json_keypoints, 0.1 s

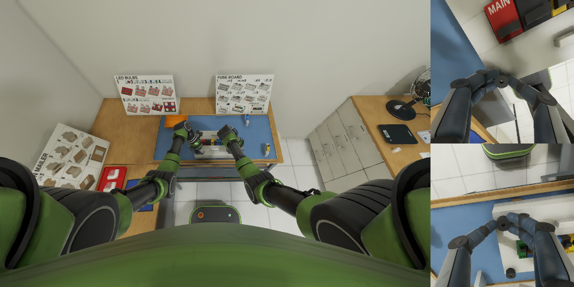R 515 -124 94, 0 2 -100, 3 100 2, 15, tips 0 -16 145, 12 16 146, -12 16 146. L 513 121 94, 0 2 -100, -50 -86 -2, 15, tips 0 17 145, 12 -14 146, -12 -15 146. Base. Head 0 63. Camera 98 -1 1027, 45 0 -89, 0 -100 0
{"right": {"points": [515.5, -126.2, 214.1, 514.6, -141.2, 93.7, 515.7, -106.0, 94.5], "thumb": [0.0, -16.5, 144.6], "index": [11.5, 15.5, 146.0], "middle": [-11.5, 16.2, 145.7]}, "left": {"points": [513.4, 118.2, 214.3, 504.4, 105.9, 94.0, 522.0, 136.1, 94.7], "thumb": [0.0, 17.3, 144.8], "index": [11.5, -14.0, 145.7], "middle": [-11.5, -15.5, 145.8]}, "base": [0.0, 0.0, 0.000], "head": [0.001, 1.098]}

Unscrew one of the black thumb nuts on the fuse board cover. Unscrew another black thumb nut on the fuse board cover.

{"right": {"points": [516.1, -125.4, 215.3, 522.4, -132.1, 95.2, 510.2, -115.7, 95.4], "thumb": [0.0, -3.8, 139.7], "index": [11.5, 5.5, 142.2], "middle": [-11.5, 8.6, 142.7]}, "left": {"points": [512.7, 120.1, 215.6, 513.7, 110.7, 95.6, 510.9, 130.5, 95.7], "thumb": [0.0, 6.3, 140.8], "index": [11.5, -7.0, 143.7], "middle": [-11.5, -7.4, 142.7]}, "base": [-0.2, 0.2, 0.000], "head": [0.002, 1.097]}
